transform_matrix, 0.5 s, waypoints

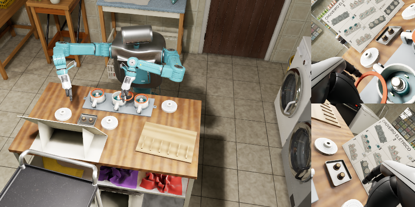R 638 -331 151, 0 0 -100, 90 44 0, 47, tips 15 5 125, 15 89 125, 6 43 75. L 531 -2 96, 0 0 -100, -99 16 0, 60, tips 15 3 125, 15 -98 126, 6 -45 63. Base. Camera 1848 356 1418, -69 -9 -72, -15 99 2
right matrix: -0.435 0.900 -0.001 0.638 0.900 0.435 0.002 -0.331 0.002 0.000 -1.000 0.151; gripper: 0.047; thumb: 0.015 0.005 0.125; index: 0.015 0.089 0.125; middle: 0.006 0.043 0.075
left matrix: -0.158 -0.988 0.000 0.531 -0.988 0.158 0.001 -0.002 -0.001 0.000 -1.000 0.096; gripper: 0.060; thumb: 0.015 0.003 0.125; index: 0.015 -0.098 0.126; middle: 0.006 -0.045 0.063
base: 0.000 0.000 0.000

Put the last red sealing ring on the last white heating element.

right matrix: -0.435 0.900 -0.001 0.638 0.900 0.435 0.001 -0.330 0.001 -0.001 -1.000 0.151; index: 0.015 0.090 0.125; middle: 0.006 0.043 0.074
left matrix: -0.157 -0.988 0.000 0.531 -0.988 0.157 -0.001 -0.001 0.001 0.000 -1.000 0.096; gripper: 0.045; thumb: 0.015 -0.009 0.126; index: 0.015 -0.087 0.128
base: -0.015 -0.052 0.001
